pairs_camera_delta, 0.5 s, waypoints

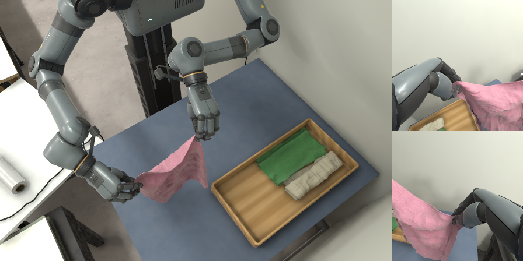R -170 157 853, 63 26 73, 45 64 -62, 0, tips 16 41 125, 24 51 125, 6 50 125, -13 48 121. L 8 12 825, -3 82 57, -47 -52 71, 0, tips 15 -45 121, 24 -54 124, 6 -55 124, -13 -51 121. Base. Camera 1938, -1 -50 -87

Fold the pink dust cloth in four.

R: position x=+0 y=+0 z=+0 thumb thumb_x=+4 thumb_y=+30 thumb_z=-13 index index_x=-2 index_y=-17 index_z=-7 middle middle_x=+0 middle_y=-8 middle_z=-4 ring ring_x=-1 ring_y=+1 ring_z=+0 | L: position x=+0 y=+0 z=+0 thumb thumb_x=+4 thumb_y=-18 thumb_z=-8 index index_x=-1 index_y=+13 index_z=-6 middle middle_x=+0 middle_y=+5 middle_z=-2 ring ring_x=+0 ring_y=+0 ring_z=+0 | base forward=+0 left=+0 turn_left=-0.1
